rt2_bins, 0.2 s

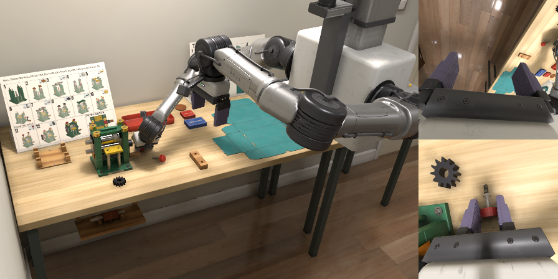R 372 -613 24, -7 -57 -82, -99 12 0, 28. L 440 -87 463, 0 0 -100, 0 -100 0, 94. Base. Camera 1069 742 1043, -51 -67 -54, -82 57 7

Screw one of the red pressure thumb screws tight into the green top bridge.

0 129 129 148 142 126 128 205 128 128 128 128 128 128 0 128 128 128
